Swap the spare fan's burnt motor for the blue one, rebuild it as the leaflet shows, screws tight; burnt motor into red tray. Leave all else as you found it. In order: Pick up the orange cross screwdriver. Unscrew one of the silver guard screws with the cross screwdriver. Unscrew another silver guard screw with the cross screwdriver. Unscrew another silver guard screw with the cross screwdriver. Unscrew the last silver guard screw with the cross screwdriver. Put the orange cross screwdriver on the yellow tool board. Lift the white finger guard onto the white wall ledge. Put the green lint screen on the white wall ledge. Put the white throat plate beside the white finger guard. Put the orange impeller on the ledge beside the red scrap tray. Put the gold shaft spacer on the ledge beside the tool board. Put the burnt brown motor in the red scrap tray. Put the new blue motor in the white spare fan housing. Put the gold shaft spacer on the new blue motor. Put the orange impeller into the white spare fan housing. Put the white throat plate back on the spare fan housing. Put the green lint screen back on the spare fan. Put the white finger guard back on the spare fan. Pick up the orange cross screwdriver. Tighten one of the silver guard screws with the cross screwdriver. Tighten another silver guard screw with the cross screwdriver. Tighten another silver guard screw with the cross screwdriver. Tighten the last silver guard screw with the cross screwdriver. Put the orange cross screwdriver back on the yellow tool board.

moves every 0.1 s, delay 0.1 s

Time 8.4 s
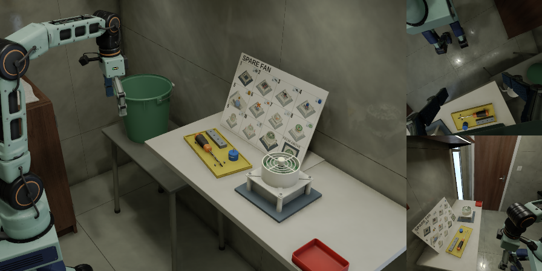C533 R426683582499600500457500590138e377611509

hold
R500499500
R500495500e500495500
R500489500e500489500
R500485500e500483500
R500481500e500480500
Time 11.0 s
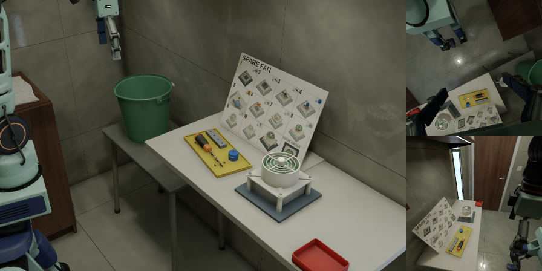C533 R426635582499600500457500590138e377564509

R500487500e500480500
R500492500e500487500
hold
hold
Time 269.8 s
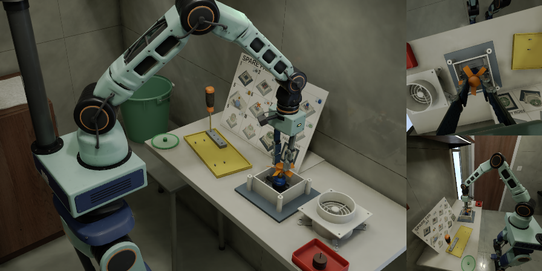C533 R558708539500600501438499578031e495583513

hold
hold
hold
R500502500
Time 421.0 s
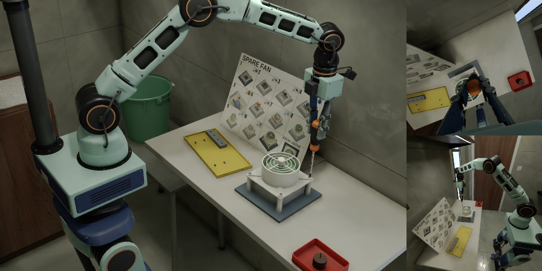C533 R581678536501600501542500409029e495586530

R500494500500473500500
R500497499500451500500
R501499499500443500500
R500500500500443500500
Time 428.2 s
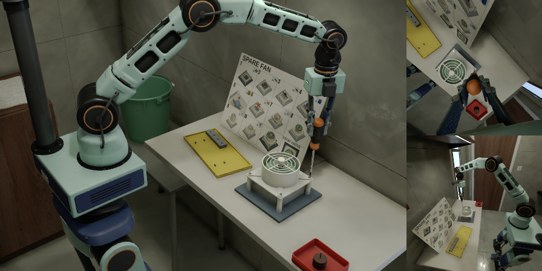C533 R581677536500600502597499523029e496585523

R500500500500442500500
R501500499500442500500
R501499500500441500500
R500500501500441500500
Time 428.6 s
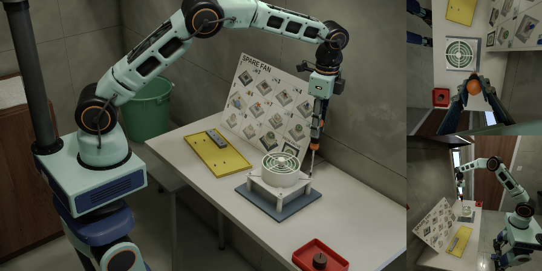C533 R582677536499600502544498590029e498586517

R499500501500442500500
R499500500500442500500
R500500500500442500500
R500500500500442500500
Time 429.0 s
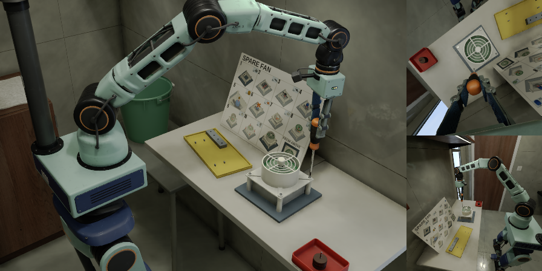C533 R581677536499600501458498591029e499588513

R500500500500442500500e504504488
R500500501499442500500
R500500500500442500500
R499500501500443500500
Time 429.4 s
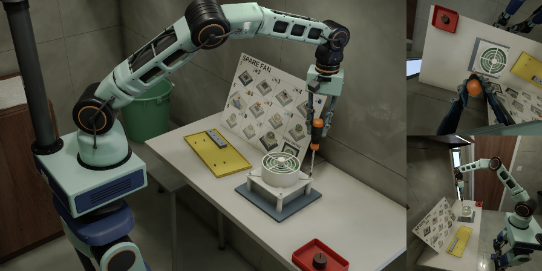C533 R581677537499600500403499524029e501589508

R499499500500442500500
R499499500500442500500
R500500499500442500500e503505485
R500501500500442500500
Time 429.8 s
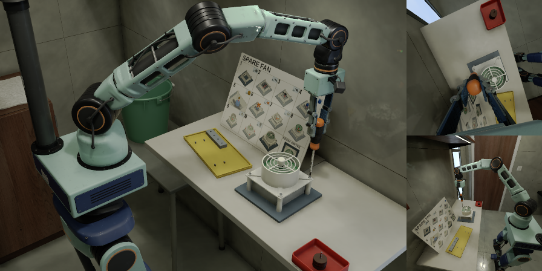C533 R581676537500600500420500440029e501590504

R500500500500442500500
R499499500500442500500
R499500499500442500500
R500500499500446500500
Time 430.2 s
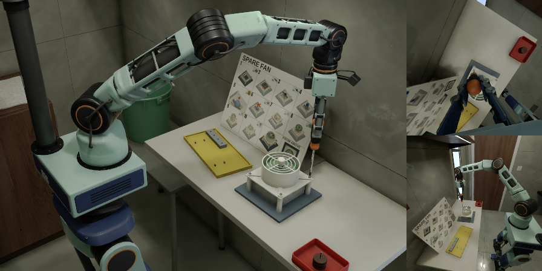C533 R581676536501600500496500400029e502592498

R501500500500466500500
R500500500500489500500
R500500500500498500500
hold
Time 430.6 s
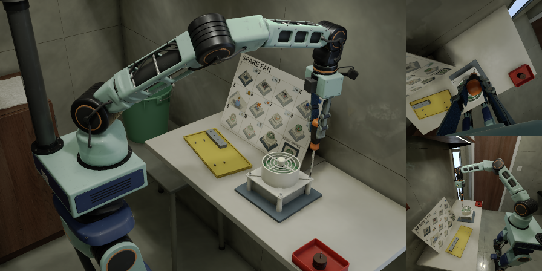C533 R581677536501600501536500407029e503594495

hold
R499501501
R499501501
hold
R500500500
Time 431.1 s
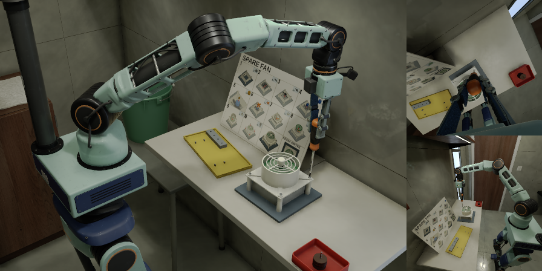C533 R581677536501600501536500407029e503594495

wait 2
R500503500
R500505500500504500500
R501504500500524500500e501501502
R501502500501545500500
R500502500501555500500
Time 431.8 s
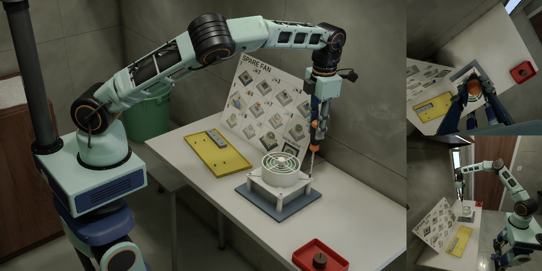C533 R581678536501600500522500402029e503594495

R500502501500558500500
R500502502500558500500
R501502501500558501500
R501502501500557500500
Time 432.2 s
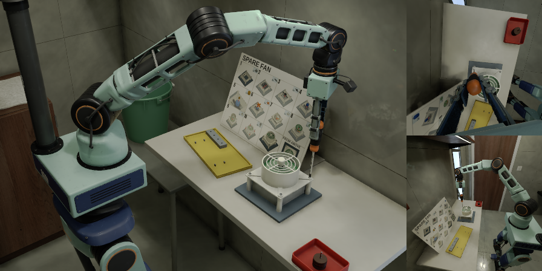C533 R581678536500600500440500420029e502591501

R500502500500557500500
R500502500500557500500
R501502500500558500500e500499509
R501502500500558501500
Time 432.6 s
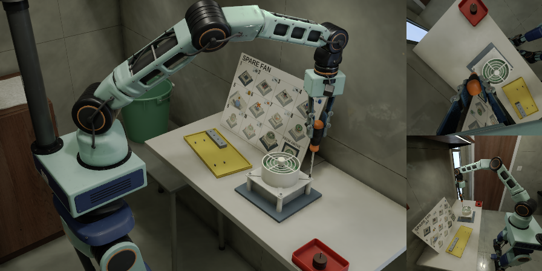C533 R581678537499600500400499493029e501590506

R500502500500557501500
R499502500500557500500
R499502501500557500500
R500502501500557501500
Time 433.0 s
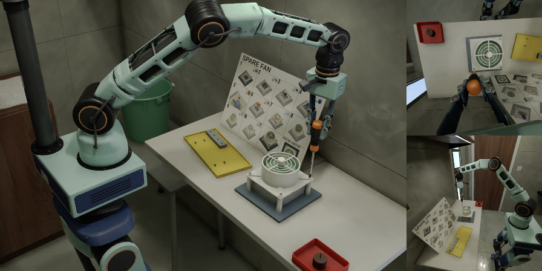C533 R582678536499600501431498573029e500589510

R500502500500557501500
R499502500500556501500
R499502500500553500500
R499502501500534500500
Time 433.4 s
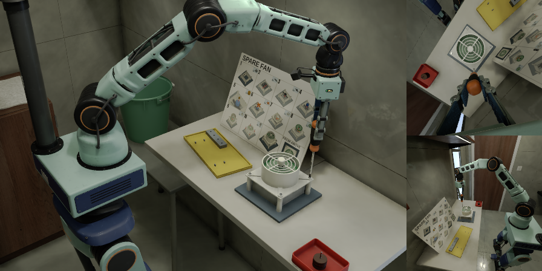C533 R582678536499600502511498599029e499587515

R500502501
hold
R500502500501500501500
hold
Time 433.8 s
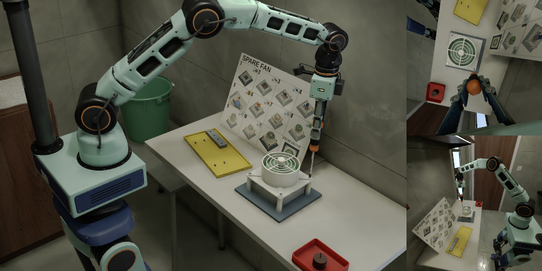C533 R581678536499600501540499592029e498587517

hold
R500502500501521500500
R500502500501542500500e498499504
R500502501500550500500
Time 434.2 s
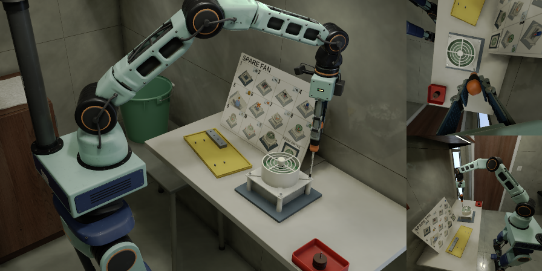C533 R581678536499600502551499586029e498587518

R500502501500548500500
R500502501501529500500
R500502500501511500500
hold
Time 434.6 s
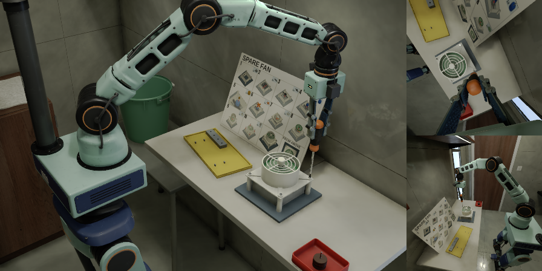C533 R581679536500600502591499541029e497586521

hold
R500502501500518500500
R500502501500536500500
R499502501500542500500
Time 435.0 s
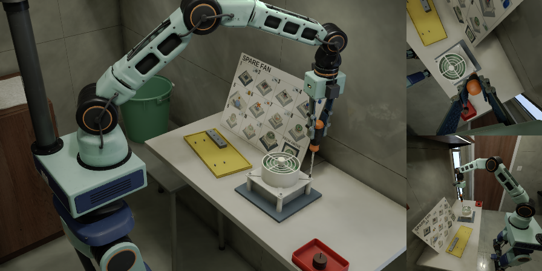C533 R581679536500600502596499530029e497586522

R499502500500540500500
R500502500500526500500
hold
hold
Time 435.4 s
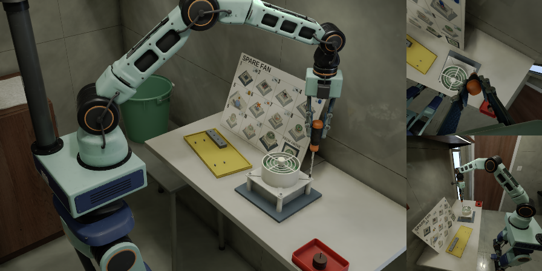C533 R581679537501600502598499479029e496586525

hold
R500501499501495500500
R500499499501489500500
R500495500500491500500
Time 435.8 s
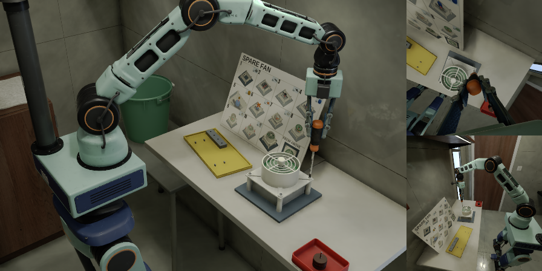C533 R581679536501600502598499481029e496586525

R500491501500492500500
R498490505500475500500
R495492508500456500500
R491495515500447500500
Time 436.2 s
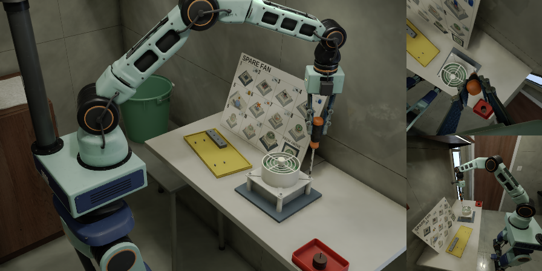C533 R581676537501600502600499505029e496585524

R487497522500445500500e496494494
R483498527500446500500e494493496
R480498528500445500500e493492499
R478499528500446500500e492492499
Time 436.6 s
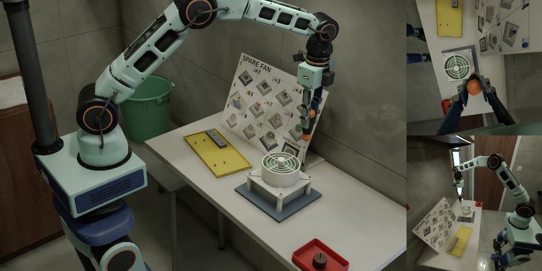C533 R575674546499600502565498576029e493582522

R477500528500445500500
R478502523500446501500
R479502520500445501500
R484502514500445501500
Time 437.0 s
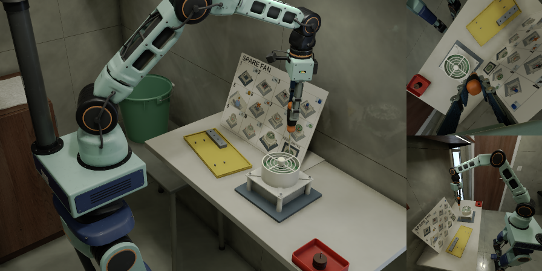C533 R566674558499600501487498599029e490579521

R490501509501445500500
R495501504501445500500
R498500501500445500500
R499500500500446500500e507504488
